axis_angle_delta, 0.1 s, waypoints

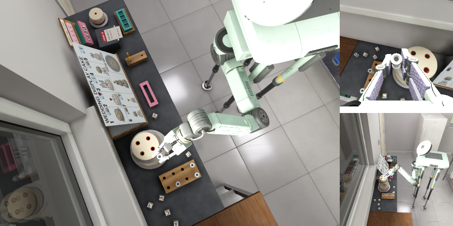R 642 410 327, 66 29 -70, 40 -92 0, 21. Base. Camera 610 451 1287, -5 -21 -98, -97 25 0

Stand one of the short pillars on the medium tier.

position: 2.0 -1.9 1.6; rotation: 0.50 -0.20 -0.84 0.2; gripper: 1.2
base: 0.0 0.1 0.0
